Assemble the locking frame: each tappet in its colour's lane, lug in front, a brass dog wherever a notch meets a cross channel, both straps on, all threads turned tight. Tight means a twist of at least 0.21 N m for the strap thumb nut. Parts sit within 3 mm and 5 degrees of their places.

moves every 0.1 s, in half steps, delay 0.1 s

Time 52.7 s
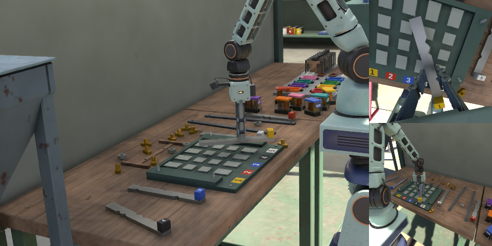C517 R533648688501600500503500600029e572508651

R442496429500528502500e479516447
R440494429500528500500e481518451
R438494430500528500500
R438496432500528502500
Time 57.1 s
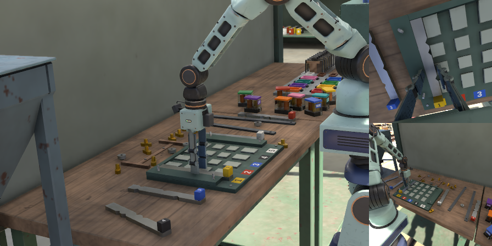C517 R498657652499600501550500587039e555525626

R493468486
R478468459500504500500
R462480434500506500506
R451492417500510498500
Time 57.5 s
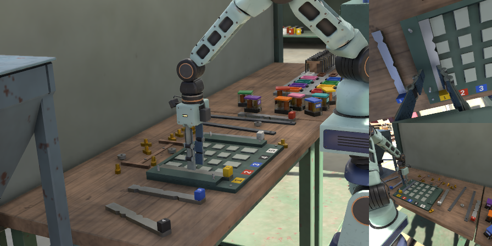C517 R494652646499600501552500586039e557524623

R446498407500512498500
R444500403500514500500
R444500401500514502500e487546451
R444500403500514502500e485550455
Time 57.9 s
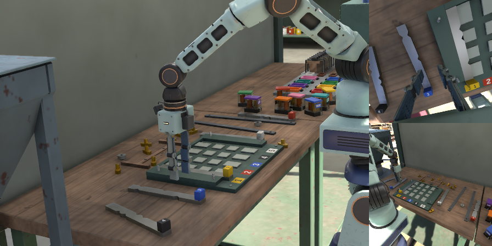C517 R480651623500600501560499580045e554534610

R442502401498514500500e482556463
R442502403498514500500
R444500405498514502500
R446500407498514502500
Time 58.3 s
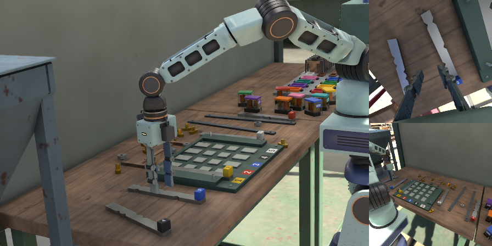C517 R469651604500600501568499573045e551545604

R447502413498512502500
R454510429498508502500
R465518446498506502500
R478522467
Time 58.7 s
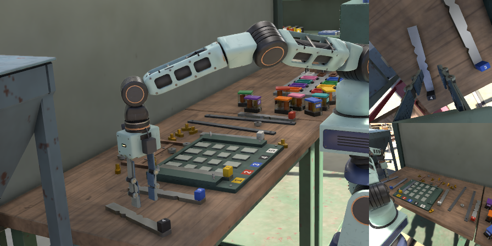C517 R459653586500600501574499568045e544561603

R489522485
R496512494
R498504498
hold
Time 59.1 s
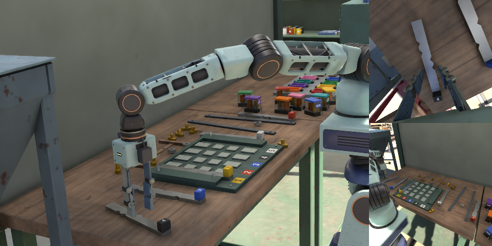C517 R457657583499600501574500567045e541570604

hold
hold
R498514498
R496528498500500500493
R498530500
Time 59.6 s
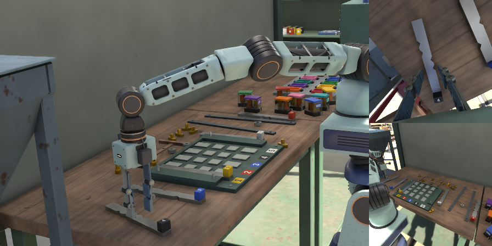C517 R456660582499600501574500567043e540572604

R500520502
R500510500
hold
hold
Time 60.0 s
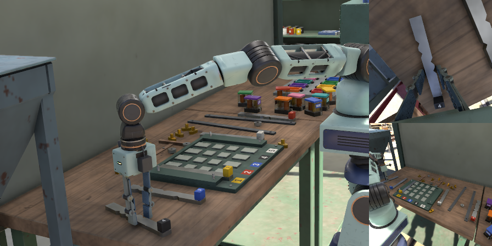C517 R456663582499600501574500567038e540574604

R500500502500500500463
hold
hold
hold
hold
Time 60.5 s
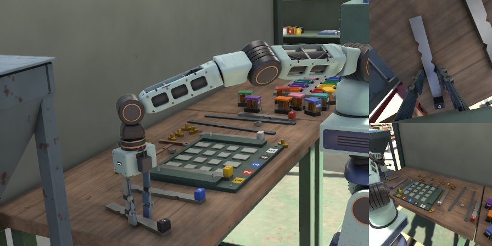C517 R456663583499600501574500567038e540574604

hold
hold
hold
hold
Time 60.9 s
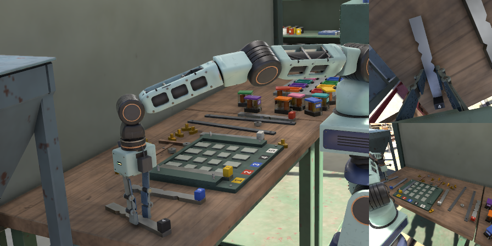C517 R456663583499600501574500567029e540574604

hold
R500482498
R500460500
R505432510
R513416523
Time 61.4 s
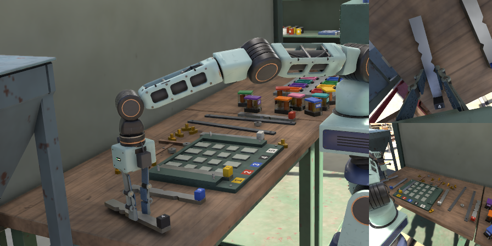C517 R456658583500600501574500567029e540572604

R527430545500498500500e533416488
R540454564500496500500
R547480577502494500500
R549488581502494498500
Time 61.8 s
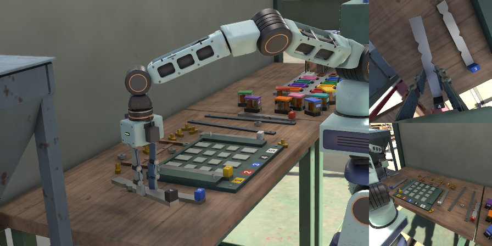C517 R463646594499600500573501569029e547554603

R549494581500494498500
R547496579500494500500
R549496581502494498500
R549494579502494498500
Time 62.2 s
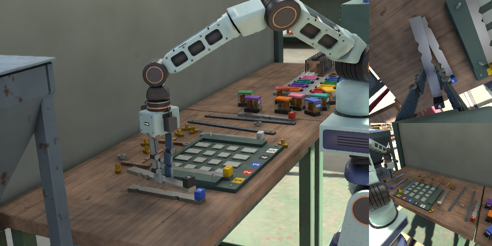C517 R474646612499600500569501573029e553539606

R547494579500494498500e517462523
R549494581500494498500e515464525
R549494581502494500500
R547494581502494500500
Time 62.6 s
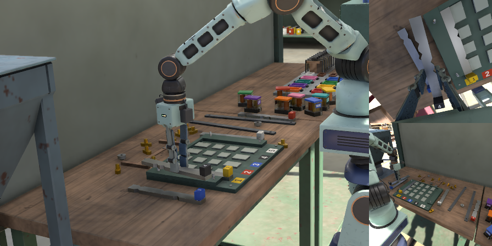C517 R484646630499600500565500576029e557530612

R549494579500494498500
R547494579500494498500
R547496581502494500500
R549496581502492500500
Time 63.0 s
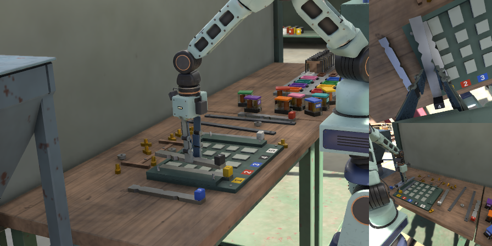C517 R495646647499600500561500579029e560522621

R549494579500492498500e508482538
R549494579500494498500
R549496581500496500500
R547494581500494500500
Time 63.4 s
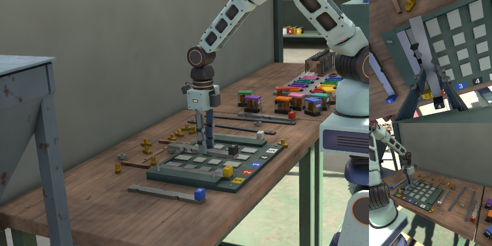C517 R506646665499600501556500583029e562517630

R547494581500494498500
R547496579502494498500
R549498579502494500500
R546504575500494500500e498498540
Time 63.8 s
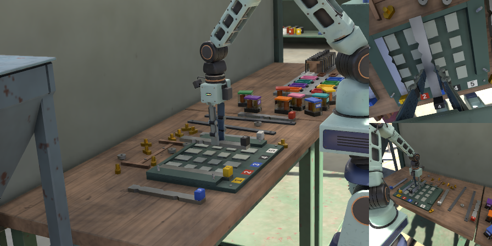C517 R516646683500600501552500585029e563514641

R538516564
R529530544
R517532525
R507524510
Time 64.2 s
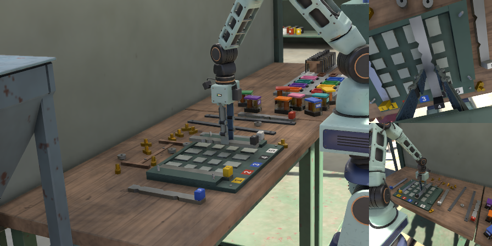C517 R524651696500600500550500586029e562515649

R502510502
hold
hold
hold
hold
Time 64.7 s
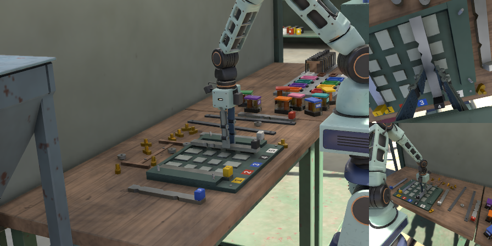C517 R525654696500600501550499586029e559517651

R500496498500498500500
R500498500
R500506500
R500512500
R500512500
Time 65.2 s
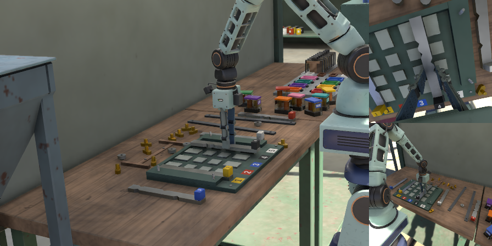C517 R524655696500600501550499587029e559517651

R500510500
R498506502
R494504502500500500510
R494500502500500500509
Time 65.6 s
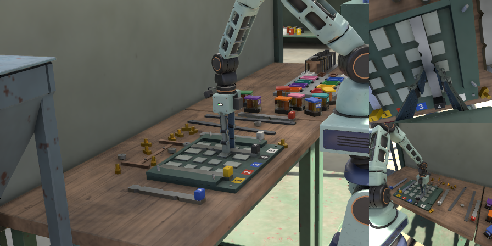C517 R524659696500600501550499587029e557519653

hold
hold
hold
hold
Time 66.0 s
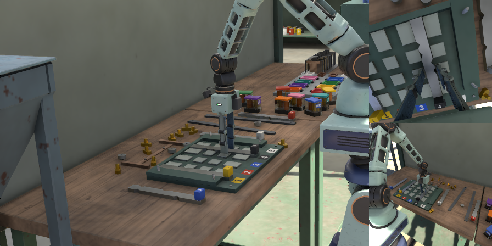C517 R523659697500600501550499587039e556520653

R502484504
R505468516
R511468547
R519480581500498500506
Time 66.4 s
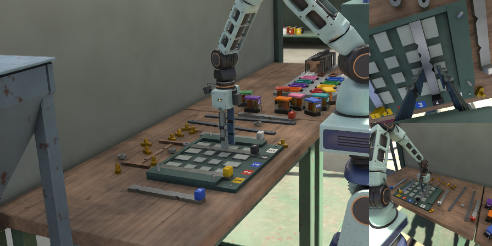C517 R524654699500600501549499587039e558518653

R524490603
R527496613500496500500e492520561
R525500611
R524502605502498500500
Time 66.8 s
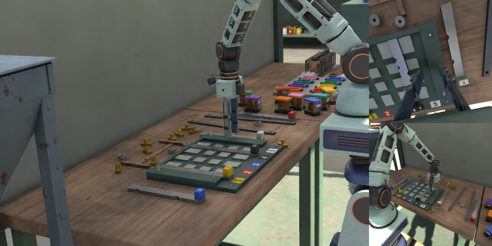C517 R530652722500600500548500588045e558520664

R521506589502498500500
R516512569
R509518544
R505520522
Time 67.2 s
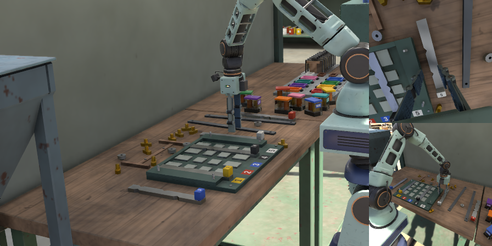C517 R534654740500600500547499588045e557525677

R502512508
R500502502500498500500
hold
hold
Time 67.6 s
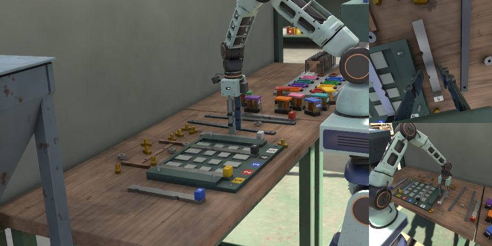C517 R534656742501600500546499589045e556528680

R500514500
R500526500502500500493
R500528500
R500522498
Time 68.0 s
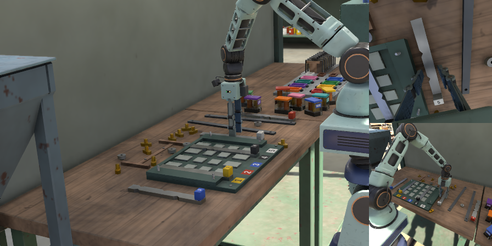C517 R534660742501600501546499589042e556529681

R500512500
hold
hold
R498500500500500500463
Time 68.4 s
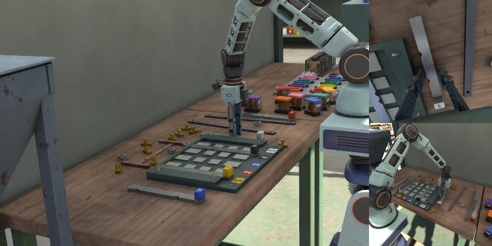C517 R534662742501600501546499589038e555531682

hold
hold
hold
hold
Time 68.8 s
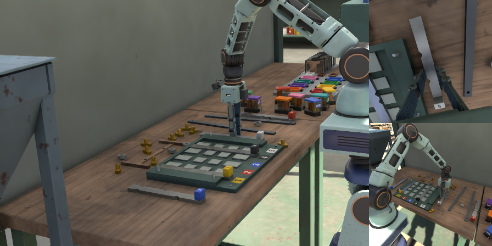C517 R534662742501600501546499589029e555531682

hold
R502482498
R502462496
R499436490500502502500e516466469
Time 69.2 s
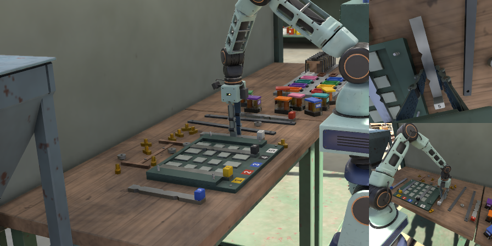C517 R534661741501600501546499589029e555530681

R498422472
R497440444500502500500
R497470420
R496490406500502498500
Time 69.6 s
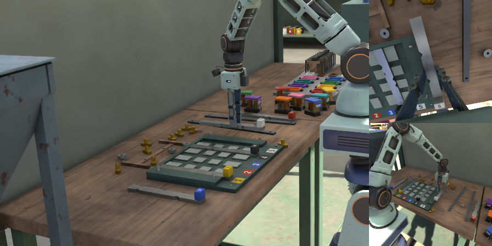C517 R534648733500600501547499588029e560521672

R497498408500504500500
R499508422498504500500
R498518438
R498524464
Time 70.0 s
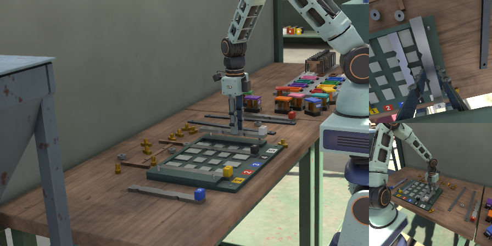C517 R533650714500600501550499587029e563515661

R499522486
R500512500
hold
hold
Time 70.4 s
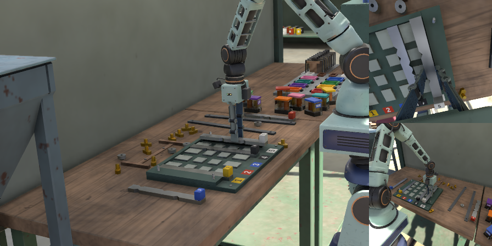C517 R533654711500600501550499587029e561517661

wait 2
R500496500
R500498500
R500502502
R500506502
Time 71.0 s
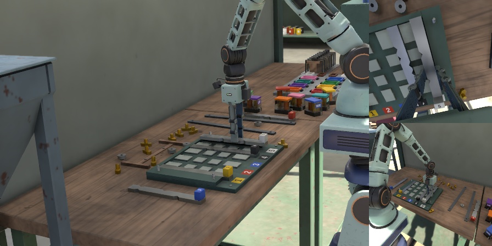C517 R533655711500600501549499587029e561517661

R500508500
R500506500
R498504502
R496504504500500500510
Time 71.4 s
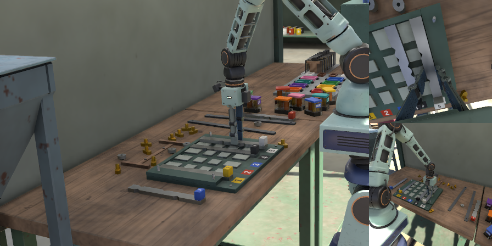C517 R533657711500600501549499587029e559518662

R496500502500500500509
hold
hold
hold
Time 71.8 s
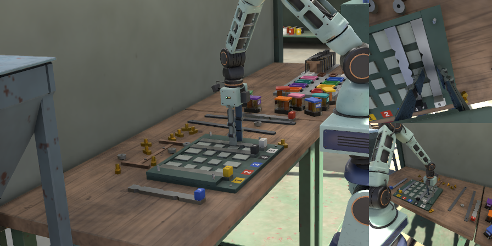C517 R532657712500600501549499587039e559519663

hold
R504484504e504494492
R509468516
R521470545
R535480578500502500500
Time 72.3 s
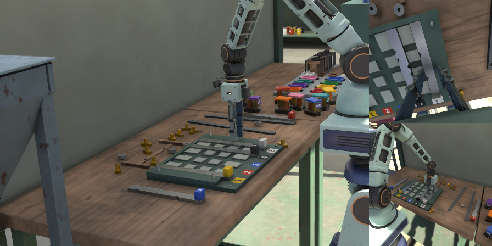C517 R533653714500600501549499587039e560518662

R546490597
R550498605500502500500
R550500607e502524566
R550500607500502500500e502528564
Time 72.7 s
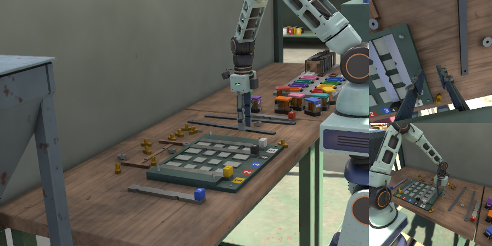C517 R544651736500600500551500586039e563519674

R550500607502504500500
R550500609502504500500
R550500605
R550500607502502500500
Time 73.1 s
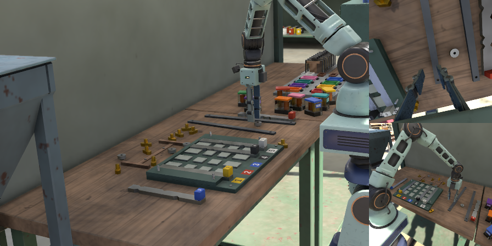C517 R555651760500600500553500585039e564526689

R550500607502504500500
R550500605e520550569
R550500603502502500500
R546502599502502500500
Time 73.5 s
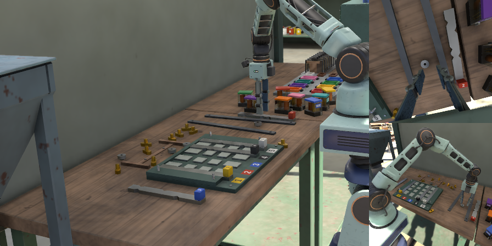C517 R566651783501600500554500584039e569536705

R539510584
R532518564502502500500
R518522539
R507522518
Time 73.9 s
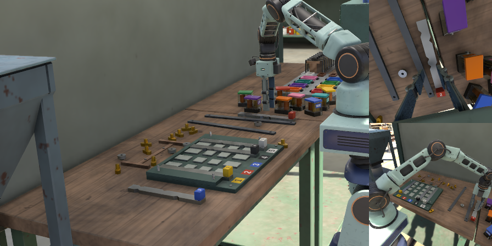C517 R574654800501600500555499583039e575548718

R502514506
hold
hold
hold
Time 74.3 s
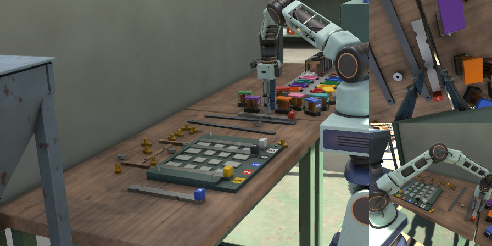C517 R575656801501600501555499583039e576551720

R498514500
R498528500
R498530500
R500520500
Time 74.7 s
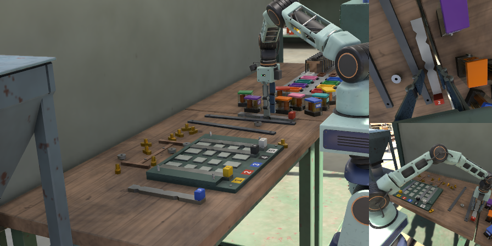C517 R575660801501600501555499583039e576552721

R500510500
R500504500
hold
R500500500500500500462
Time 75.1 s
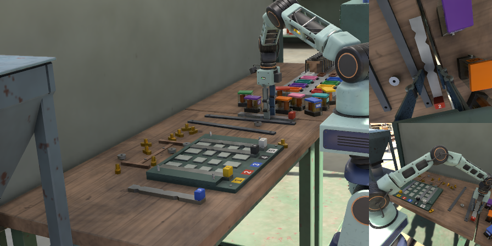C517 R575662801501600501555499583039e576554722

hold
hold
hold
hold
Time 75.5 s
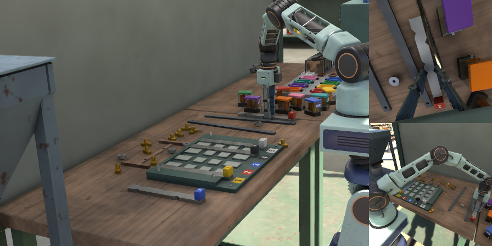C517 R575662801501600501555499583029e576554722

hold
R500480500
R500458496
R493430488e493458476
R486416473e488444463
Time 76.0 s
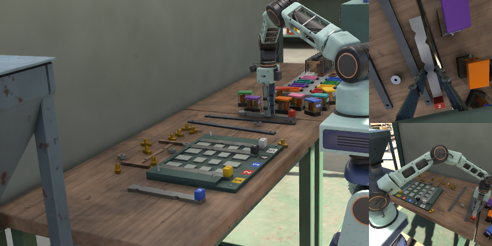C517 R575659801501600501555499583029e576551721

R473432447e481436449
R463460424500498500500e472440440
R457482412
R457490412
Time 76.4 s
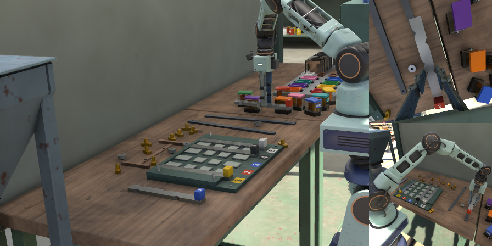C517 R569646790501600501555499584029e572538710

R459494414
R457496414498498500500
R455496410
R457494410
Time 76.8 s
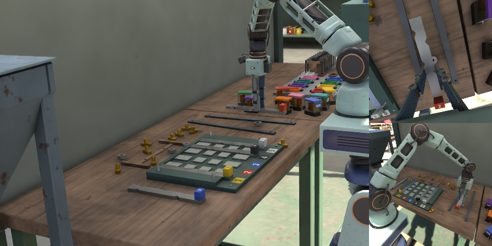C517 R560646771501600501554498584029e567528696

R459494412498498500500e485474441
R457496412
R457496412
R457494410
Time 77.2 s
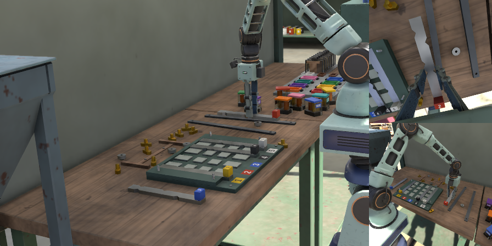C517 R550646752500600501553499585029e564522683

R457494410498498500500
R457496412
R457496412
R457494412500498500500e495488444
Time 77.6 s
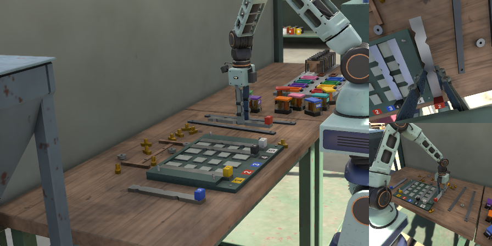C517 R540646732500600501553499585029e564517670

R457496412e495490444
R457496412498498500500e499492448
R459494412498498500500
R459494412
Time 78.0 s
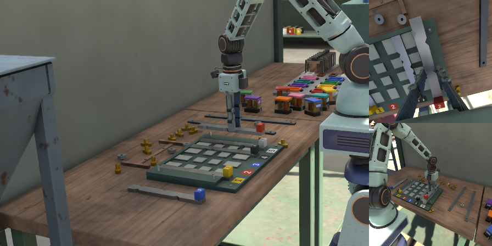C517 R530646713500600501552499585029e563515658

R459496412500498500500
R457496414
R457496414498498500500
R457496412
